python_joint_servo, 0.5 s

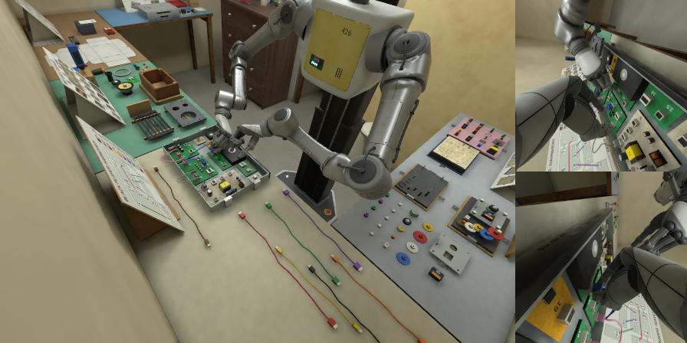R joints 5 53 -49 118 20 -18 -43, 516 -193 41, 76 7 -64, -4 100 5, 5, tips 16 35 134, 17 64 136, 7 48 68, -11 47 60. L joints 51 34 -93 121 -8 -57 20, 492 -59 116, 69 0 -72, 0 100 0, 16, tips 15 -28 134, 16 -74 136, 7 -47 80, -11 -43 71. Torso joints 819. Base. Camera 896 491 760, -47 -48 -74, -77 63 7
right.servo_j([0.080, 0.918, -0.853, 2.066, 0.347, -0.319, -0.742])
right.gripper.move(0.005)
right.move_thumb(0.016, 0.035, 0.134)
right.move_index(0.017, 0.064, 0.136)
right.move_middle(0.007, 0.048, 0.068)
right.move_ring(-0.011, 0.047, 0.060)
left.servo_j([0.882, 0.593, -1.628, 2.117, -0.140, -0.991, 0.342])
left.gripper.move(0.016)
left.move_thumb(0.015, -0.028, 0.134)
left.move_index(0.016, -0.074, 0.136)
left.move_middle(0.007, -0.047, 0.080)
left.move_ring(-0.011, -0.043, 0.071)
torso.move(0.819)
base.move(0.000, 0.000, 0.000)

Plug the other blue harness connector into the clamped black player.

right.servo_j([0.085, 0.908, -0.865, 2.037, 0.352, -0.306, -0.749])
right.gripper.move(0.000)
right.move_thumb(0.018, 0.075, 0.114)
right.move_index(0.026, 0.023, 0.112)
right.move_middle(0.007, 0.047, 0.068)
left.servo_j([0.884, 0.594, -1.628, 2.116, -0.137, -0.991, 0.342])
left.move_thumb(0.015, -0.028, 0.135)
left.move_index(0.016, -0.073, 0.135)
left.move_middle(0.006, -0.047, 0.080)
